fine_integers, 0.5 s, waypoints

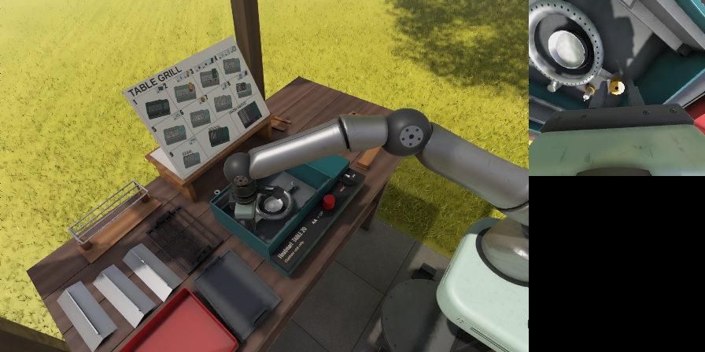R 627 358 72, 0 0 -100, -62 78 0, 34. Base. Camera 258 635 775, 48 -46 -75, -74 -67 -7
62688,35813,7231,-10334,29653,-60,3368,0,0,0

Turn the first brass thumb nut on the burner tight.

62706,35802,7226,-10088,29739,-56,0,-1,6,0
